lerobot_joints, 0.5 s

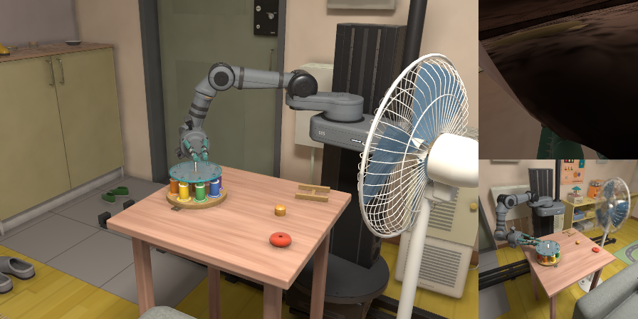R joints 65 -19 76 84 45 114 -48, 585 -198 79, 61 79 1, -68 53 -51, 19. Torso joints 627. Base. Camera 1428 682 550, -71 -61 -36, -65 76 0
{"j1.pos": 65.5, "j2.pos": -19.5, "j3.pos": 75.7, "j4.pos": 83.7, "j5.pos": 44.5, "j6.pos": 114.5, "j7.pos": -48.1, "grip.pos": 15, "t1.pos": 627.2, "forward.pos": 0.0, "left.pos": 0.0, "turn_left.pos": 0.0}

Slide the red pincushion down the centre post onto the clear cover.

{"j1.pos": 67.8, "j2.pos": -18.1, "j3.pos": 76.4, "j4.pos": 81.0, "j5.pos": 40.1, "j6.pos": 116.9, "j7.pos": -47.6, "grip.pos": 15, "t1.pos": 627.2, "forward.pos": 0.1, "left.pos": 0.1, "turn_left.pos": 0.0}
